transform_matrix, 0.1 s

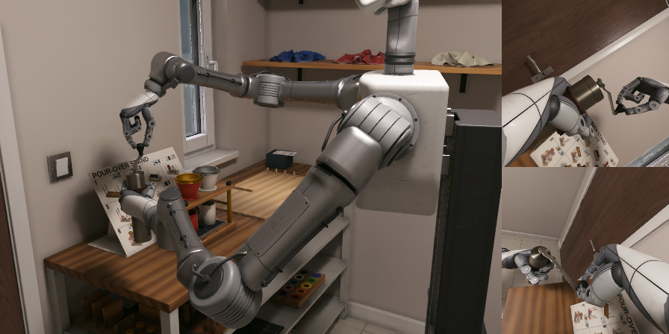R 749 -68 1259, -8 1 -100, 76 64 -5, 6, tips 16 35 134, 17 67 135, 7 48 68, -11 47 60. L 714 -1 1161, 34 -93 16, -93 -35 -10, 0, tips 18 -40 122, 22 -46 100, 6 -33 91, -9 -28 80. Base. Camera 35 1105 1564, 30 -91 -27, -95 -31 -1
right matrix: -0.641 0.763 -0.079 0.749 0.765 0.644 0.012 -0.068 0.060 -0.053 -0.997 1.259; gripper: 0.006; thumb: 0.016 0.035 0.134; index: 0.017 0.067 0.135; middle: 0.007 0.048 0.068; ring: -0.011 0.047 0.060
left matrix: -0.149 -0.930 0.335 0.714 0.116 -0.353 -0.928 -0.001 0.982 -0.099 0.160 1.161; gripper: 0.000; thumb: 0.018 -0.040 0.122; index: 0.022 -0.046 0.100; middle: 0.006 -0.033 0.091; ring: -0.009 -0.028 0.080
base: 0.000 0.000 0.000

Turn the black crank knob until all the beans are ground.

right matrix: -0.641 0.763 -0.084 0.747 0.765 0.643 0.007 -0.069 0.060 -0.060 -0.996 1.256; gripper: 0.000; thumb: 0.018 0.052 0.128; index: 0.019 0.051 0.130; ring: -0.011 0.046 0.061
left matrix: -0.149 -0.928 0.341 0.715 0.122 -0.360 -0.925 0.000 0.981 -0.096 0.167 1.163; thumb: 0.028 -0.085 0.099; index: 0.022 -0.048 0.057; middle: 0.005 -0.044 0.057; ring: -0.009 -0.045 0.052
